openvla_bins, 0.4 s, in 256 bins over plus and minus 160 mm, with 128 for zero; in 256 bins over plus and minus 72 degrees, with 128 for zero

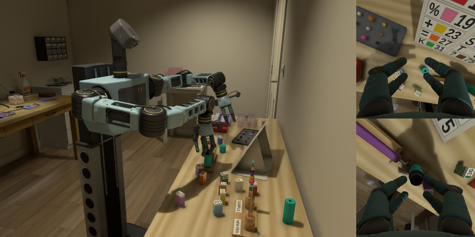R 116 145 1194, 1 96 29, 42 26 -87, 32, tips 19 -24 131, 19 24 131, -19 24 131, -19 -24 131. L 273 4 1398, 35 91 23, -10 29 -95, 34, tips 19 25 131, 19 -25 131, -19 -25 131, -19 25 131. Base. Camera 575, -1 -96 -28

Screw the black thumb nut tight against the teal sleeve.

139 129 122 128 43 102 74 128 128 128 128 128 128 128 128 128 128 128 128 128 128 128 128 128 128 77 128 128 128 128 128 128 128 128 128 128 128 128 128 128 128
